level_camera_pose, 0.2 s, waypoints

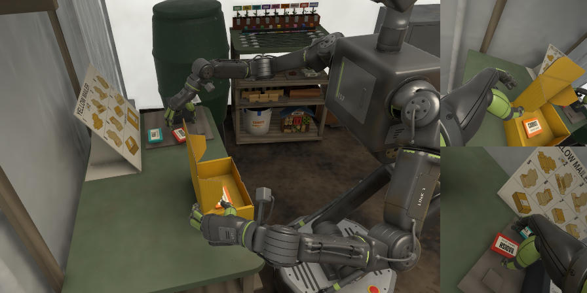R -168 643 1032, -1 100 -1, -90 -2 -43, 73, tips 15 3 124, 24 91 126, 6 91 125, -10 40 66, -22 39 59. L -43 587 544, -22 37 90, 97 0 23, 50, tips 15 -14 125, 24 -79 125, 7 -79 125, -10 -40 66, -21 -39 60. Base. Camera 1504, -2 59 81, 100 3 0
R458661508499600499410498457073t500500500i500500500m500500500r500500500l500500500 L489647386478537590597500523050t500500500i500500500m500500500r500500500l500500500 B500500500

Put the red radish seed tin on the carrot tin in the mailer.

R455665510500600500412500453074l500500499 Li500500501m500500499r500500499
